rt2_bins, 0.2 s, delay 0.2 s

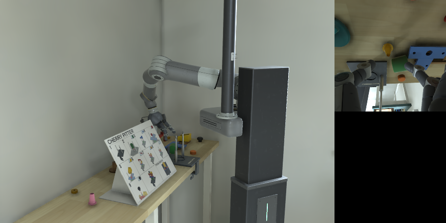R 565 177 88, -15 -24 -96, 66 -75 8, 69, tips 0 -47 176, 30 125 157, 0 45 178, -30 120 162. Base. Camera -1246 993 654, 89 -42 -19, -43 -90 0

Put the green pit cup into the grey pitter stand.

0 128 117 132 127 135 80 137 128 128 128 128 128 128 128 128 128 128 128 128 128 128 128
